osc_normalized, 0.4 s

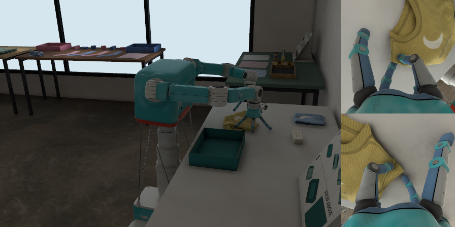R 513 -15 14, 0 0 -100, 7 -100 0, 30, tips 0 -21 123, 92 0 112, 0 22 123, -94 0 111. L 459 183 42, 3 -42 -91, 9 -90 42, 0, tips 0 6 122, 75 0 122, 0 -7 125, -83 0 119. Base. Camera 699 -1791 781, -33 88 -35, 94 34 -4

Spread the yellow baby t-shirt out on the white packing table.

[-0.002, 0.020, 0.001, 0.000, 0.000, 0.000, 0.76, 0.000, 0.026, -0.004, 0.000, 0.000, 0.000, 0.000, -0.026, 0.001, 0.000, 0.000, 0.000, 0.000, 0.000, 0.000, 0.000, 0.000, 0.000, 1.00, 0.000, 0.000, 0.000, 0.000, 0.000, 0.000, 0.000, 0.000, 0.000, 0.000, 0.000, 0.000, 0.000, 0.000, 0.000]
